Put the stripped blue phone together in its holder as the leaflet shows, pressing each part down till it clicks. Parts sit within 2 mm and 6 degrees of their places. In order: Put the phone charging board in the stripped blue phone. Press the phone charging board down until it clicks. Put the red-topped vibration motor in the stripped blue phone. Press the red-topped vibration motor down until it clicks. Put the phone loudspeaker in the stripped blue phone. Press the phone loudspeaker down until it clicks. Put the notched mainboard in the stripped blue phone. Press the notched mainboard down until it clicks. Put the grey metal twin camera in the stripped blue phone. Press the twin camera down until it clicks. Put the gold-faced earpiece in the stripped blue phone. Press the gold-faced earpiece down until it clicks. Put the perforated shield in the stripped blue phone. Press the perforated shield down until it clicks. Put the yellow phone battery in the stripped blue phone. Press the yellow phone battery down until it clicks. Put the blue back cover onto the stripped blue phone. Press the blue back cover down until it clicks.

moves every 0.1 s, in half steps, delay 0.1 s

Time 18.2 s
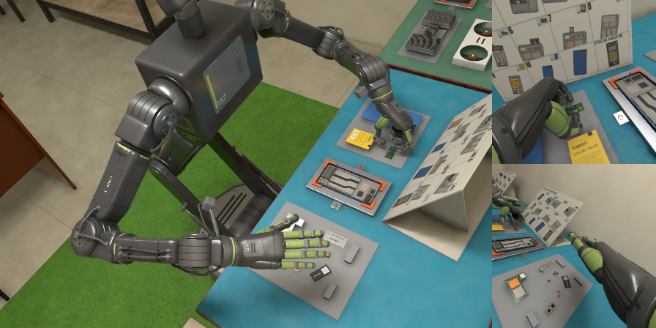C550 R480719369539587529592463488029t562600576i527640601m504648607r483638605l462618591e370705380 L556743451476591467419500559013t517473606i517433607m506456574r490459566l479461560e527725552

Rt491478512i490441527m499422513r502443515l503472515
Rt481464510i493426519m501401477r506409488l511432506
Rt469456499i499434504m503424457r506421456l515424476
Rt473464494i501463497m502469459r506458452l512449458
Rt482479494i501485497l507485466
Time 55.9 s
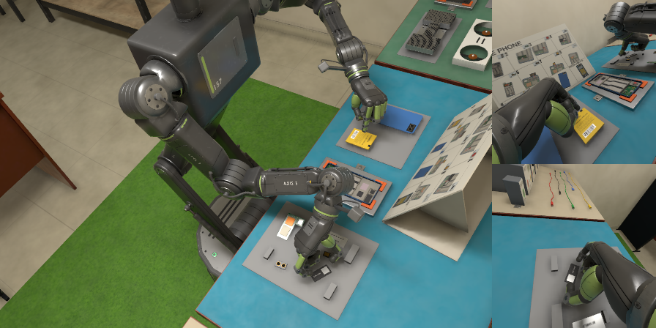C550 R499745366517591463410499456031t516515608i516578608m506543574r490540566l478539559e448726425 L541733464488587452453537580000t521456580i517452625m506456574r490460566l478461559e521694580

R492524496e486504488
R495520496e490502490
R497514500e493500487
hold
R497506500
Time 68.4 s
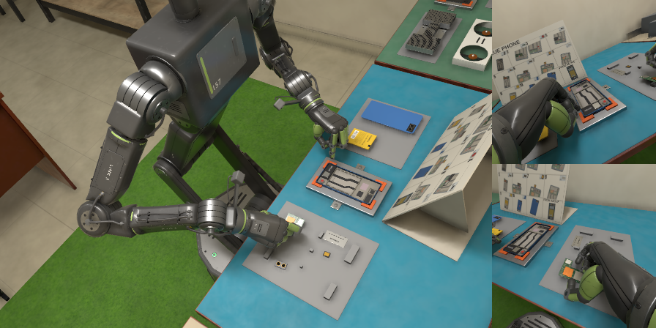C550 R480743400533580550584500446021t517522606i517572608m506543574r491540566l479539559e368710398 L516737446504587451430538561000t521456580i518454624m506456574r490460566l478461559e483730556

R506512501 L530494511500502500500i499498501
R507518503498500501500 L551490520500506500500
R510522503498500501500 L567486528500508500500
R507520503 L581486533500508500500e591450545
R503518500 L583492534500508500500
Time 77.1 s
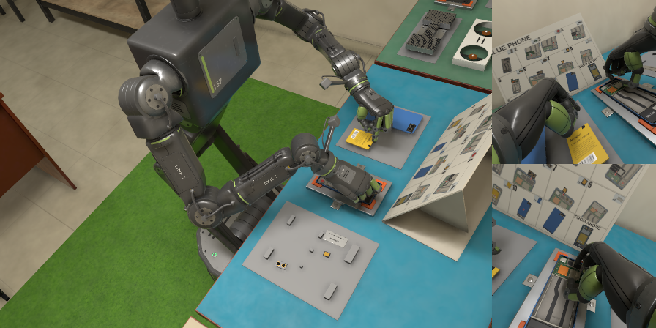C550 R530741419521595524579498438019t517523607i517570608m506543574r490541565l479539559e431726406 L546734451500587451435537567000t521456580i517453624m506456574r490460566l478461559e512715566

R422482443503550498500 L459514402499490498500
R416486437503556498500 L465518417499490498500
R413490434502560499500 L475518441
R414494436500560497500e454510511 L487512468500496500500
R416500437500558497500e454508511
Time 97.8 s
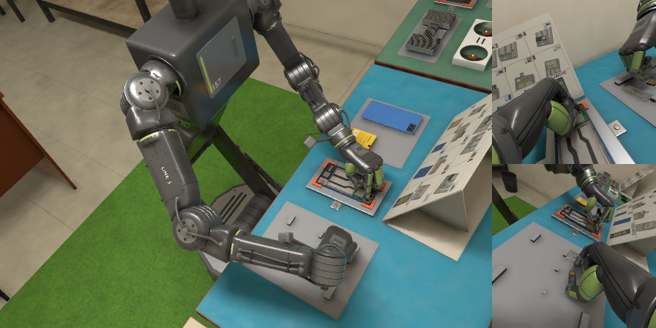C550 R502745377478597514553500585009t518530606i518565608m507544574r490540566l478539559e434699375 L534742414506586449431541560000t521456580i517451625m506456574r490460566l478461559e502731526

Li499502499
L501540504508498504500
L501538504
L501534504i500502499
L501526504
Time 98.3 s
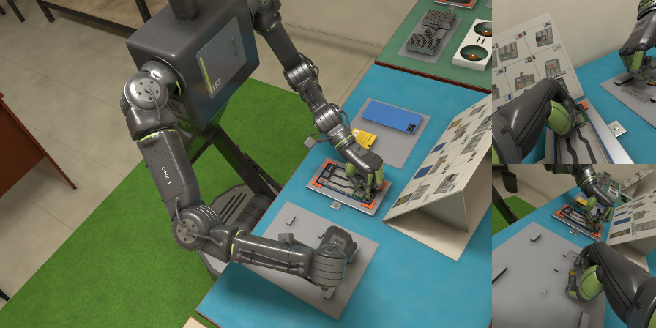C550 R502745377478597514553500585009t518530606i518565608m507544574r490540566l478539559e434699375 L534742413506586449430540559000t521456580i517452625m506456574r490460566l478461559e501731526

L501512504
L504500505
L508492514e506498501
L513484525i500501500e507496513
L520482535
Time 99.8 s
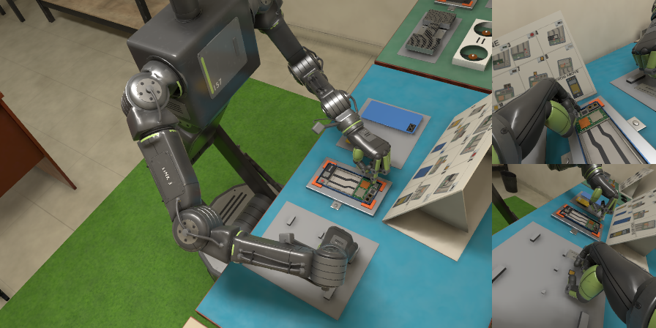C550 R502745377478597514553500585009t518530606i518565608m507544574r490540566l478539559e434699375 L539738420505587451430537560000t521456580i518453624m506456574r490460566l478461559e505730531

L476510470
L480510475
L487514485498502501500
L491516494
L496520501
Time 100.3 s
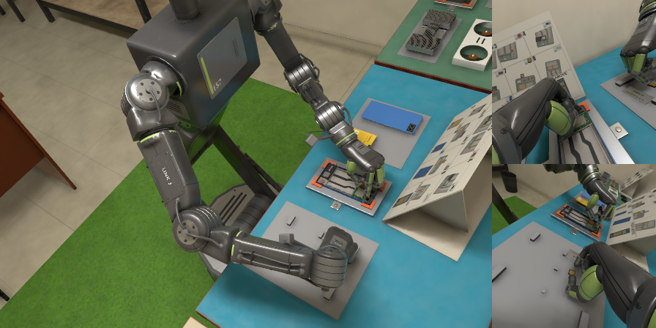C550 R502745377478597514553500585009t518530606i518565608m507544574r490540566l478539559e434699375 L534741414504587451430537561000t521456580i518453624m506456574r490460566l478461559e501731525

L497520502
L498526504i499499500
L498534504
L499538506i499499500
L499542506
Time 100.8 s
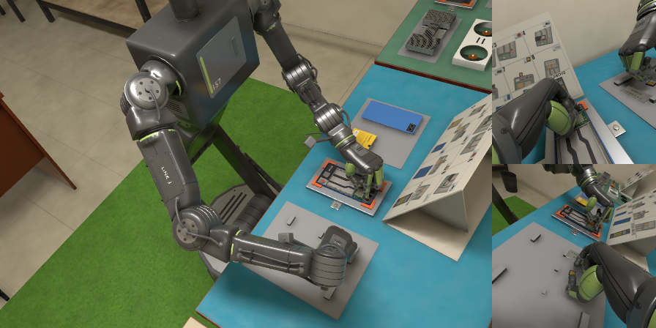C550 R502745377478597514553500585009t518530606i518565608m507544574r490540566l478539559e434699375 L534742413505586449430540560000t521456580i517453624m506456574r490460566l478461559e500732525

hold
hold
L499542506
hold
L501536504
L501526504i499498500
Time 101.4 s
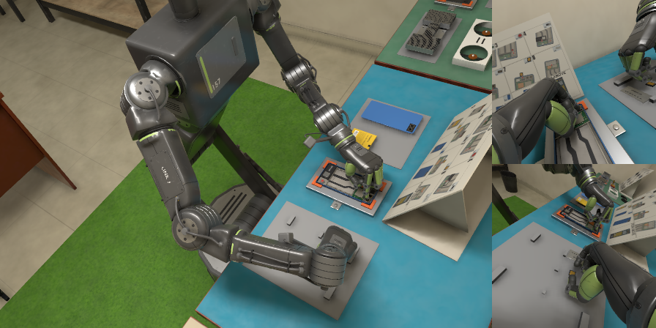C550 R502745377478597514553500585009t518530606i518565608m507544574r490540566l478539559e434699375 L534742413505585448431541560000t521456580i517452624m506456574r490460566l478461559e499732526

L502514503
L505500504
L508490511
L514482522
L520482535i500498501e528490525
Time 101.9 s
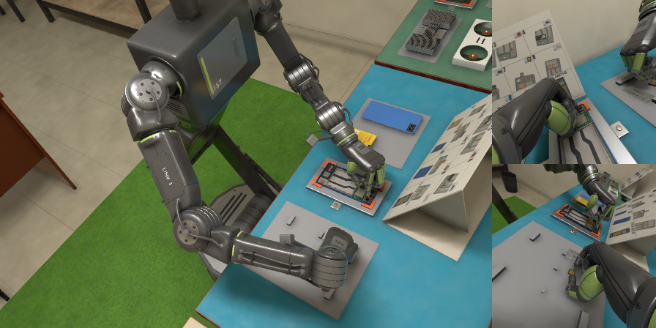C550 R502745377478597514553500585009t518530606i518565608m507544574r490540566l478539559e434699375 L535740415504587451430537561000t521456580i517454624m506456574r490460566l478461559e501731525

L526486540i500499500e531488532
L524492537i500498501e524488530
L517494527i500499500e517492520
L508498514e510496510
Le506498501
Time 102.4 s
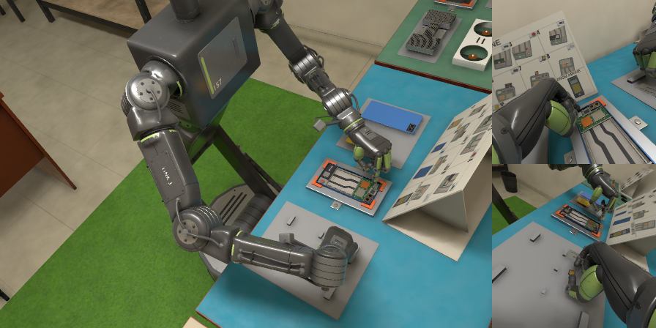C550 R502745377478597514553500585009t518530606i518565608m507544574r490540566l478539559e434699375 L541737423504587451430537561000t521456580i517452624m506456574r490460566l478461559e506729533

hold
hold
L493506493
L486508483
L477510472
L472512464502498499500
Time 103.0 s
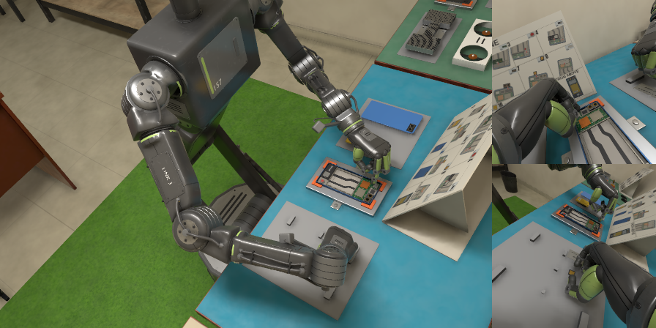C550 R502745377478597514553500585009t518530606i518565608m507544574r490540566l478539559e434699375 L539738421504587451430537561000t521456580i517452624m506456574r490460566l478461559e505730531

L475514469
L482516478
L490520493
L494522499
L498526504i499497501
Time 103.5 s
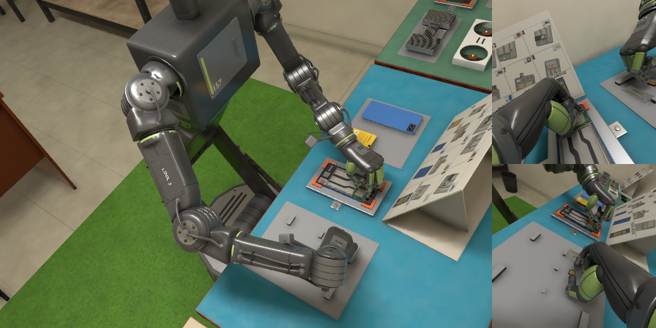C550 R502745377478597514553500585009t518530606i518565608m507544574r490540566l478539559e434699375 L534741414505587451430537560000t521456580i517452624m506456574r490460566l478461559e500732525

L496536505
L496542505
L498544504504500502500
L500544503
hold
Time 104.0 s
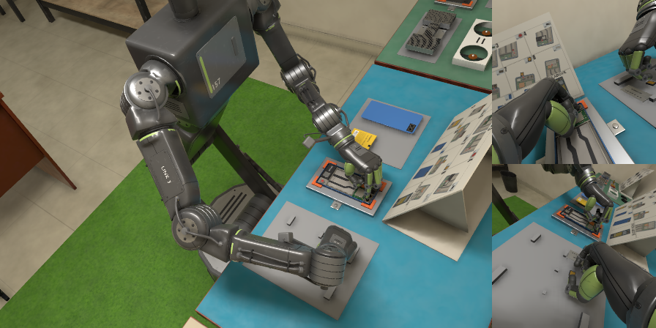C550 R502745377478597514553500585009t518530606i518565608m507544574r490540566l478539559e434699375 L533742414506586449430541559000t521456580i517450625m506456574r490460566l478461559e499732526

hold
L501536502i500501500
L503528500
L504514499i500502499
L506502501i501505498
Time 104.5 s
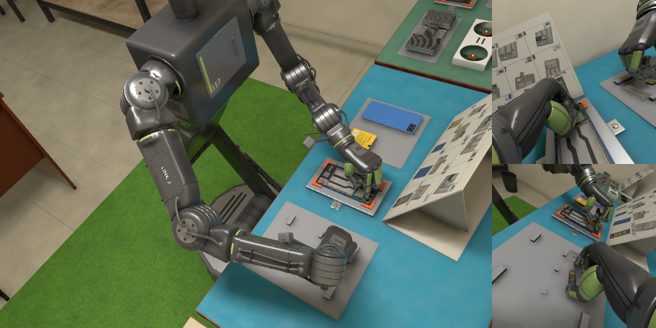C550 R502745377478597514553500585009t518530606i518565608m507544574r490540566l478539559e434699375 L533742414506586449430540560000t521456580i517451625m506456574r490460566l478461559e499732525

L510492510
L515484521i500501500e525490514
L522480534i500500501
L526484540i500498501
L524492537
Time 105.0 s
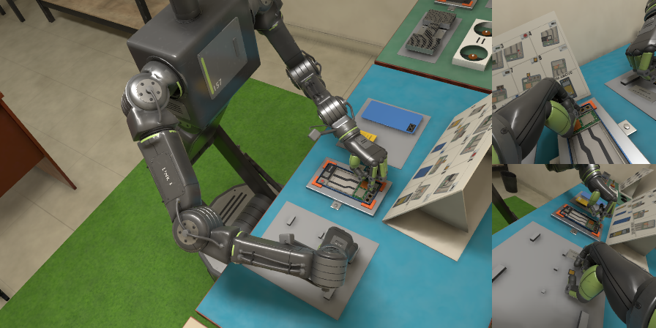C550 R502745377478597514553500585009t518530606i518565608m507544574r490540566l478539559e434699375 L538739418505587451430538560000t521456580i517453624m506456574r490460566l478461559e503731528

L517496527
L509498513
hold
hold
hold
R501508504500494500500 L502498516
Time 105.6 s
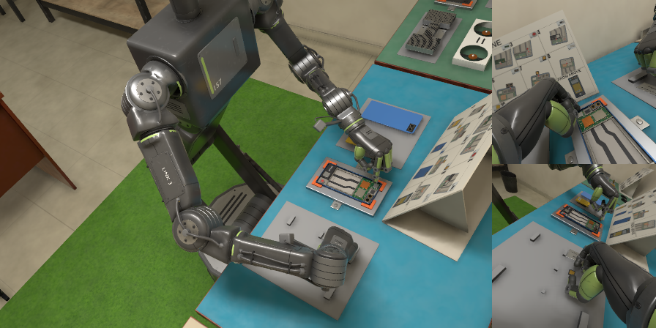C550 R502745377478597514553500585009t518530606i518565608m507544574r490540566l478539559e434699375 L541737423505587451430537560000t521456580i518452625m506456574r490460566l478461559e506729533

R505514506500490500500 L505492534500502500500
R506520508500490500500 L512486558500506500500
R504522505499492498500 L516484577500508500500
R501520504 L518486590498508501500
R500514503 L519490595498510501500
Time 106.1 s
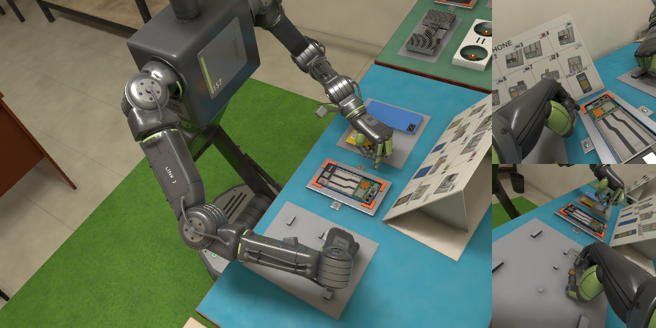C550 R503749377478597512547500588009t518530606i518565608m507544574r490540566l478539559e437699377 L543734434503587451432538563000t521456580i518452625m506456574r490460566l478461559e510726545

L518496593500510500500
L517504586500508500500
L512506565500506500500
L508506541500504500500
L502504520
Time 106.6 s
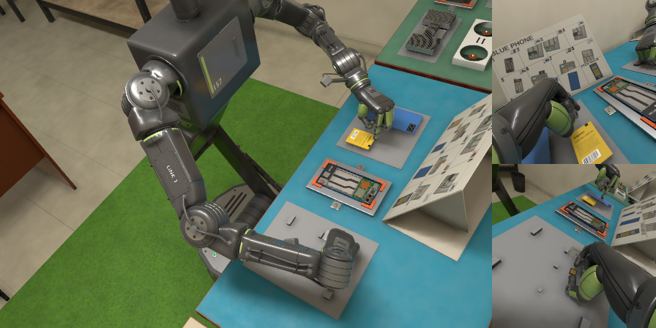C550 R503750378478597512547500588009t518530606i518564608m507544574r490540566l478539559e438699377 L547733456499587451437538568000t521456580i518452625m506456574r490460566l478461559e513711570

hold
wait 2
Ri500499499
hold
R496502498 L497502500
hold
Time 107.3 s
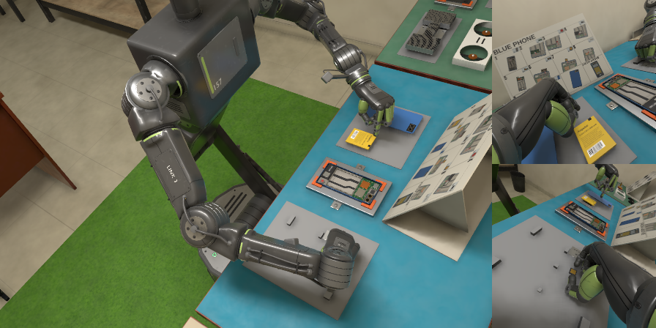C550 R503750378478597512547500588009t518530606i518564607m507544574r490540566l478539559e438699377 L548734459499587451437538568000t521456580i518452625m506456574r490460566l478461559e514708573

L497502500
hold
R498502501
Rt500505500i501496500
hold
Ri501496501
Ri500496501
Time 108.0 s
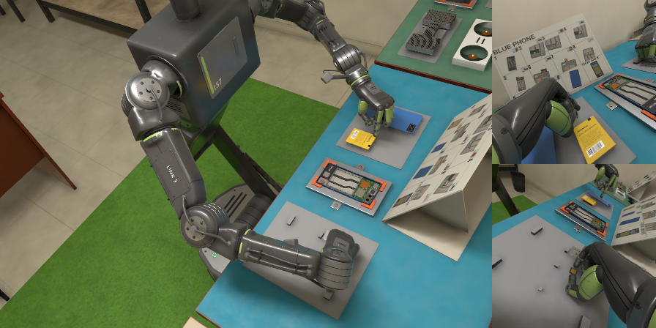C550 R503750377478597512547500588005t518533606i518561607m507544574r490540566l478539559e438699377 L548734459499587451437538568000t521456580i518452625m506456574r490460566l478461559e514709573

Ri500495500
Rt500502500i500495500
Rt500499499i500498499
Rt500502498i500497497m500500497r500500497l501500497
R497504500i501497497
Rt501505498i501496498m500500497r500500497
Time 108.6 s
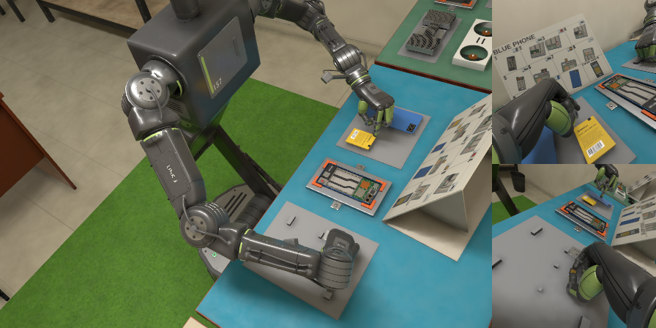C550 R503750378478597512547500588002t518533606i518557608m507544573r490540565l478539559e438699377 L548734459499587451437538568000t521456580i518452625m506456574r490460566l478461559e514709573

Rt500503499i500497499m500500497r500500497l501500498
Rm500500497l500501498
Rm500500497r500501498
hold
R498500501
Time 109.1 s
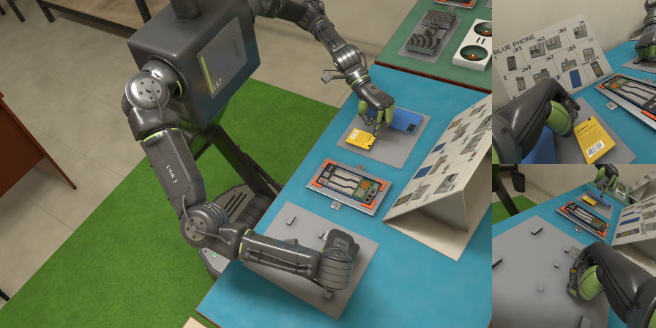C550 R503750377478597512547500588002t518534606i518558608m507544568r490541561l479540555e438699377 L548734459499587451437538568000t521456580i518452625m506456574r490460566l478461559e514709573

R498496501
R498486501
R498478501
R501472504
R507466510
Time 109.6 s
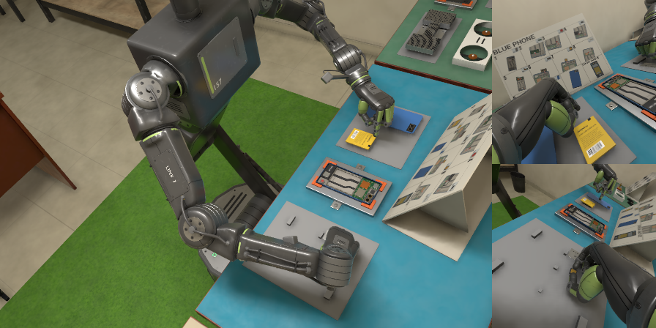C550 R503747378478597512547500588002t518534606i518558608m507544567r490541561l479540555e437699376 L548734459499587451437538568000t521456580i518452625m506456574r490460566l478461559e514709573

R523466528500502500500
R538470546500504500500
R556476564500506500500 L498502501
R565484574500506500500
R567492580500506500500
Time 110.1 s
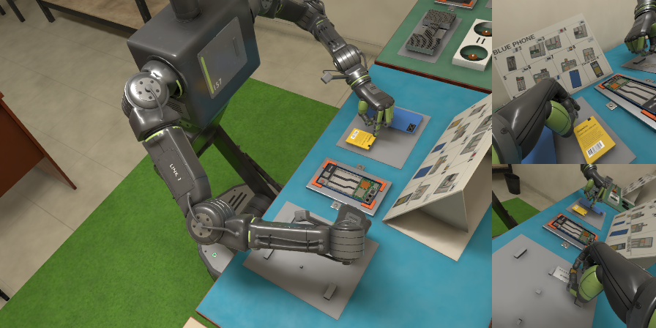C550 R513739389478597512550500587002t518534606i518558608m507544567r490541561l479540555e442698378 L548734459499587451437538568000t521456580i518452625m506456574r490460566l478461559e514709573

R568498581500508500500
R568506581500508500500
R566512578502508499500
R561520572502506499500
R552524559499506498500
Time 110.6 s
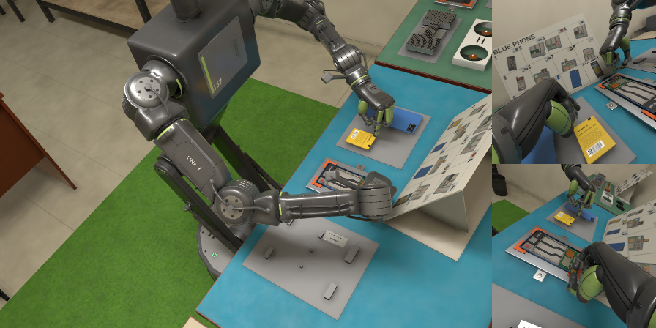C550 R532740411478597514555500583002t518534606i518558608m507544567r490541561l479540555e456699389 L548734459499587451437538568000t521456580i518452625m506456574r490460566l478461559e514709573

R534522540
R516516523
R503510508
R498504501
hold
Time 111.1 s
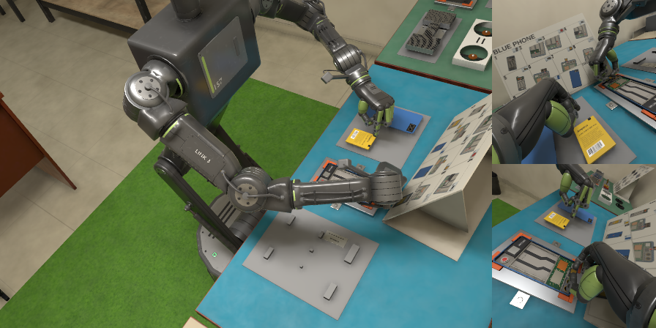C550 R539744418479597514557500582002t518534606i518558608m507544567r490541561l479540555e463699396 L548734459499587451437538568000t521456580i518452625m506456574r490460566l478461559e514709573

hold
R499504498500502500500
R499508498
R497512500500502500500
R497512500
R496510498
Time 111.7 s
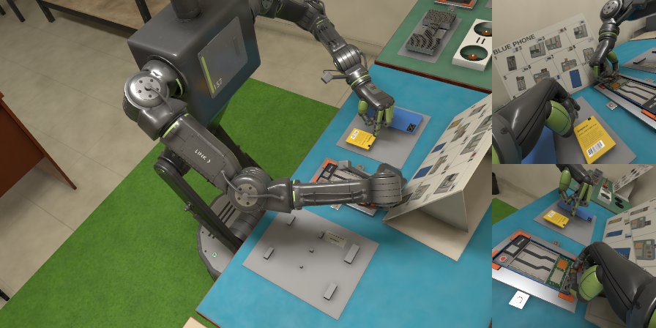C550 R539745418479597514558500582002t518534606i518558608m507544567r490541561l479540555e463699396 L548734459499587451437538568000t521456580i518452625m506456574r490460566l478461559e514709573

R497506500
hold
hold
Rt500501499i500498499
Rt501500500i500499500
Rt500498500i500502500
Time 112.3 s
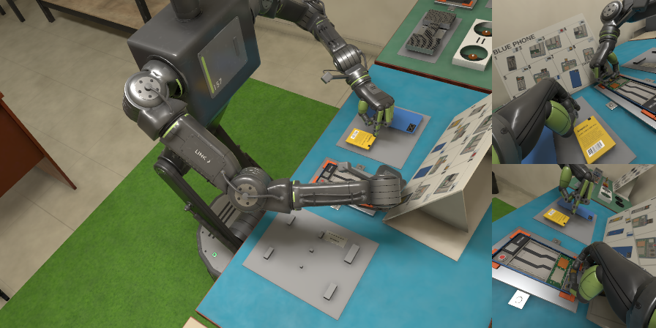C550 R539746418479597514558500581002t518534606i518558608m507544567r490541561l479540555e463699397 L548734459499587451437538568000t521456580i518452625m506456574r490460566l478461559e514709573

Rt500495502i500505500
Rt499489500i499512499m500500502r500500501l500500501
Rt499486501i499511500m500500504r500500502l500500502
Rt499487500m500500505r500499503
Rt499491500i499503500m500500504r500499503l500500502
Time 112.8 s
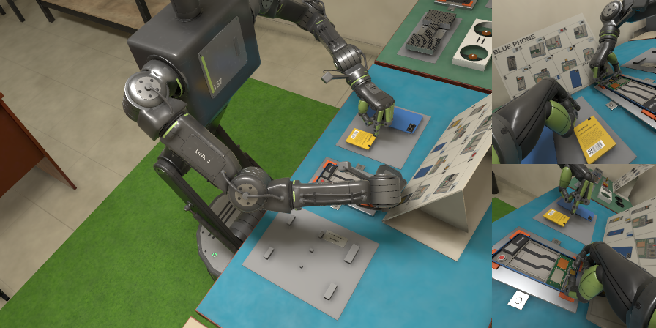C550 R539746418479597514558501582016t517525606i518568608m507544569r490541561l478540556e463699397 L548734459499587451437538568000t521456580i518452625m506456574r490460566l478461559e514709573

Rm500500503r500500502l500500502
Rt500497500r500500502
R496500498t500498500r500500502 L497500492
R496496498t500499500l500499501 L495498479500498500500
R495488496t500502500 L491498460500496500500e507528458
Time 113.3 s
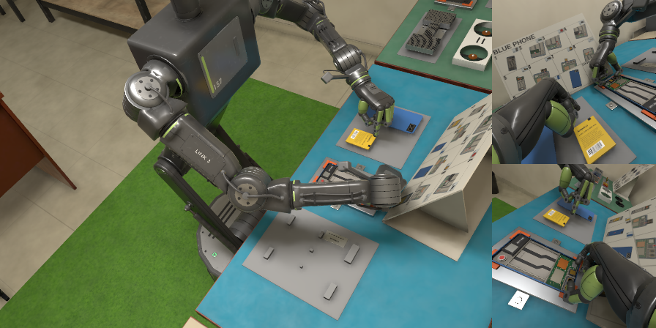C550 R539746418479597514558501582025t517517607i517571608m507544574r490540565l478540558e463699397 L548734458499587451437538568000t521456580i518452625m506456574r490460566l478461559e514709572

R491478494503500500500t500505500e496490484 L486498439500494500500
R479472481t500506500l501500501 L484500423500492500500
R462470461504498505500 L483504414500490500500
R442476443506498508500 L483510414502492499500
R429484428507496510500 L483518418502492499500
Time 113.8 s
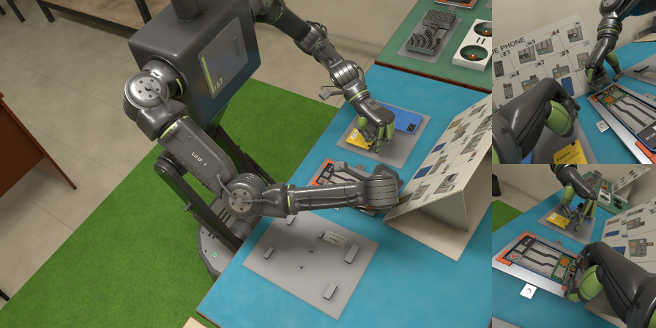C550 R534740414477596516558500582020t517522607i517571608m507544574r490540566l479539560e460698391 L545734441501587451433537564000t521456580i518452625m506456574r490460566l478461559e512722553

R420498420507496510500 L485518434499492498500
R419506418507496510500 L487514455
R426516428507496510500 L492510476500498500500
R441528442506496508500 L497506492500498500500
R460532462504496505500 L500502500
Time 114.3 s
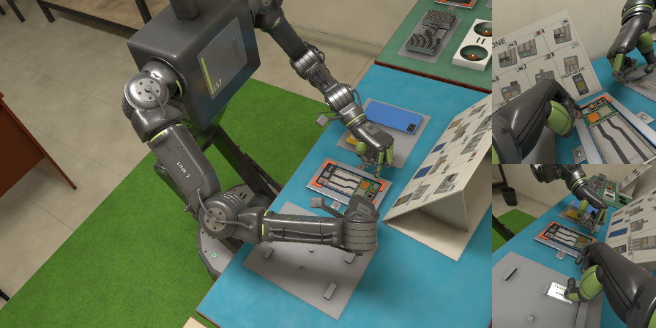C550 R514739393469593521555500584019t517523607i517571608m507544574r490540566l479539560e447698381 L542737426504587451430537561000t521456580i518452625m506456574r490460566l478461559e507729536

R478526479
R490516493500500503500
hold
R500504503
hold
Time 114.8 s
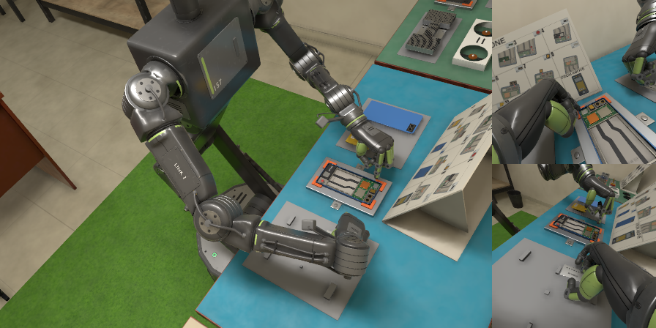C550 R508745387465591522554500584019t517523607i517571608m507544574r490540566l479539560e445699380 L542737426504587451430537560000t521456580i518452625m506456574r490460566l478461559e507729536

hold
hold
hold
R500500503 L500502503
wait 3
L493502493
L486506483
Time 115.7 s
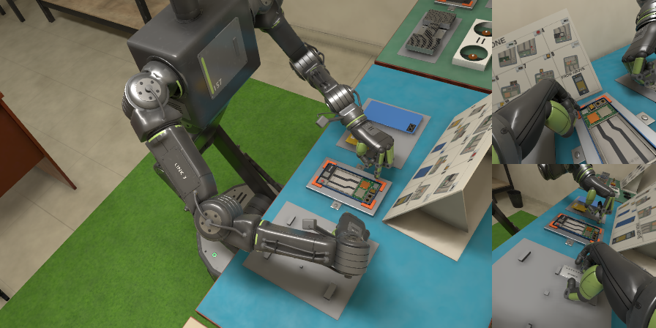C550 R509745387465591522554500584019t517523607i517571608m507544574r490540566l479539560e445699381 L542738426504587451430537560000t521456580i518452625m506456574r490460566l478461559e507729536

L480510475
L476512470
L481512477
L488514487500502500500
L494518495
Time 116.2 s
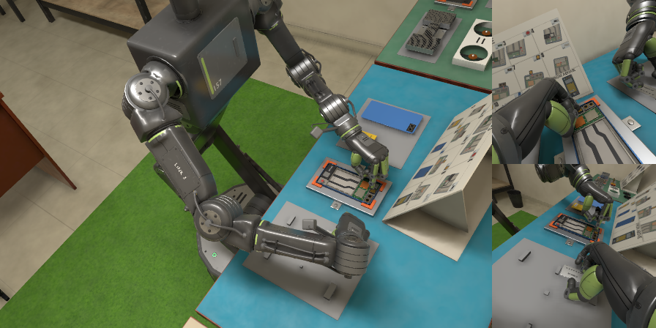C550 R508745387465591522554500584019t517523607i517571608m507544574r490540566l479539560e445699381 L538740419504587451430537561000t521456580i518452625m506456574r490460566l478461559e503731530

L497522500
L498524504
L496532505
L496538505i499500500
L498542504i499501500
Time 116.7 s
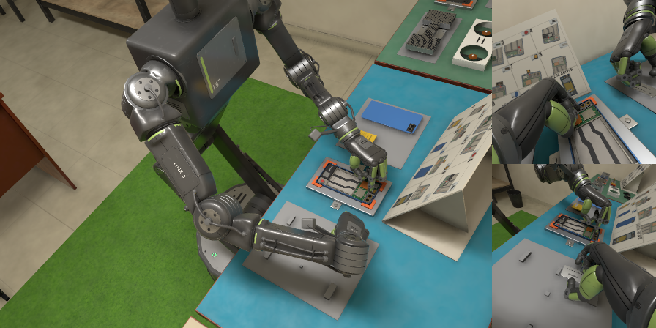C550 R508745388466591522554500584019t517523607i517571608m507544574r490540566l479539560e446699381 L537742419505586449431539560000t521456580i518451625m506456574r490460566l478461559e502731530

Li500502499
hold
L500540503i500503499
Li500504499
hold
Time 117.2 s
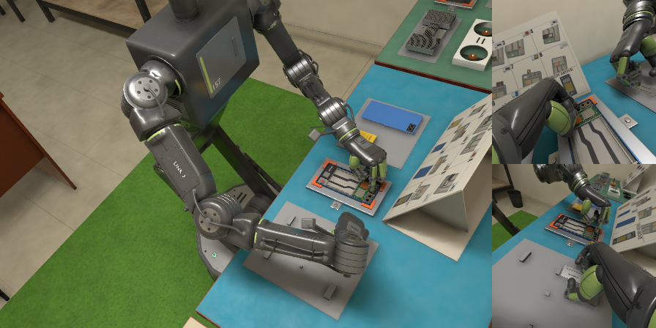C550 R508745388466591522554500584019t517523607i517571608m507544574r490540566l479539560e446699381 L537742419505585448431541560000t521456580i517450625m506456574r490460566l478461559e502731530

hold
L500532503i500504499
L501522502
R502502499 L504506502i500505498
L506492508
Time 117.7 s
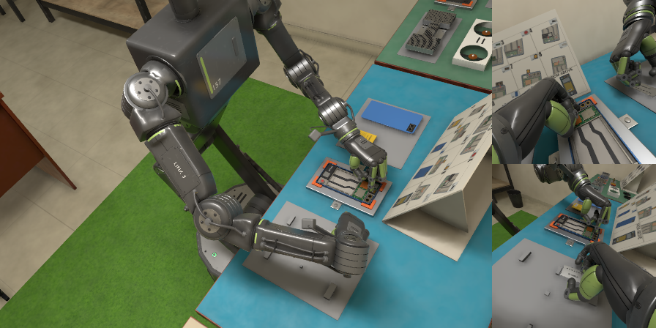C550 R508745387465591522554500584019t517523607i517571608m507544574r490540566l479539560e446699381 L537742419504586450430539560000t521456580i517451625m506456574r490460566l478461559e502731530

L515484521i500504499
L521478532i500501500e528486525
L520482535i500498501e527484527
L517488530e521488522
L510496517i500498501e513494511
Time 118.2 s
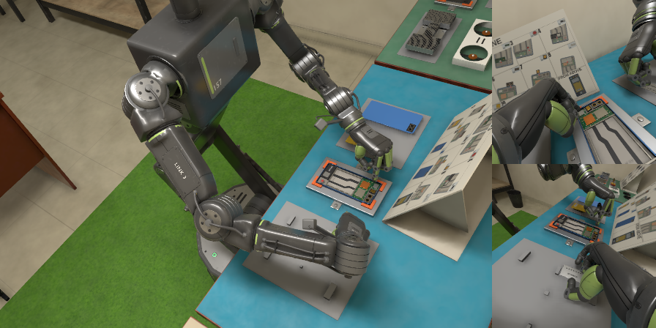C550 R509745387465591522554500584019t517523607i517571608m507544574r490540566l479539560e446699380 L542738425504587451430537561000t521456580i518454624m506456574r490460566l478461559e507729534

Le507496503
hold
hold
L493504493
L486506483
